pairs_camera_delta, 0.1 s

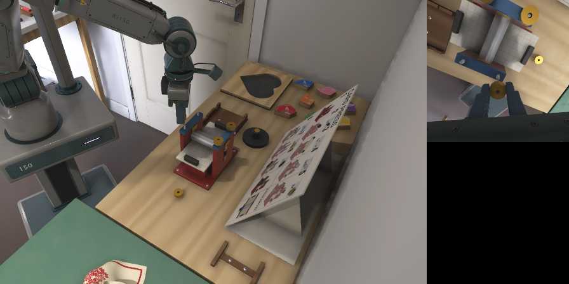R -86 -71 858, -4 70 71, -3 71 -70, 24. Base. Camera 753, 3 -70 -71

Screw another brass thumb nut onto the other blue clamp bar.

position x=+3 y=+3 z=+1 rotation rx=+0.0 ry=+0.2 rz=+0.2 grip=-24 | base forward=+0 left=+0 turn_left=+0.0
